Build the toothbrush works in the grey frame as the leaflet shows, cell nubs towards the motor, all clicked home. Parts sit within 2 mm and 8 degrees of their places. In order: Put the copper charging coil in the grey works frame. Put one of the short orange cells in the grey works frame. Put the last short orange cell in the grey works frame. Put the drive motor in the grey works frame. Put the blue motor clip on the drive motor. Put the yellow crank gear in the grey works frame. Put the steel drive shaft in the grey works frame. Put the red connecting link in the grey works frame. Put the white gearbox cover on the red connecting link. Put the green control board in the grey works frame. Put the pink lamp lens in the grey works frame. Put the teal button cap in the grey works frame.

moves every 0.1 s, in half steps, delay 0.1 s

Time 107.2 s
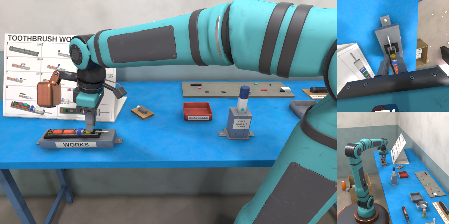C532 R440598390487599500501500400020

R508502499500502472500
R506500498501502480500
hold
hold
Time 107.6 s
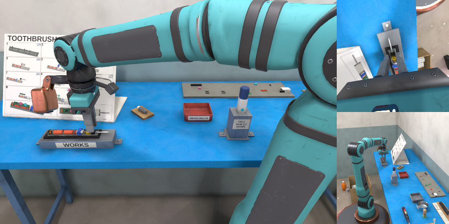C532 R441599390500600500500500400020

hold
hold
R500498498500500500480
hold
hold
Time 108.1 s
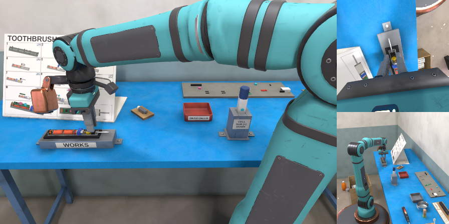C532 R441599390500600500500500400000

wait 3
R502504498
R502510498
R502514498
R502516498
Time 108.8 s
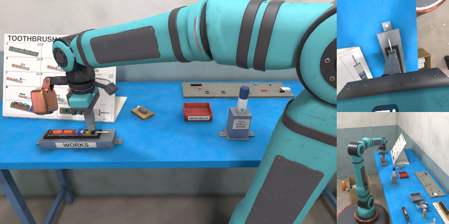C532 R441600390500600500500500400000

R502520498
R502528498
R502530498
hold
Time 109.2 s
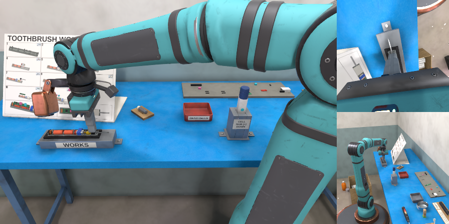C532 R441601390500600500500500400000

R502518498
R502504498
R502492498
R502482498
R502480498
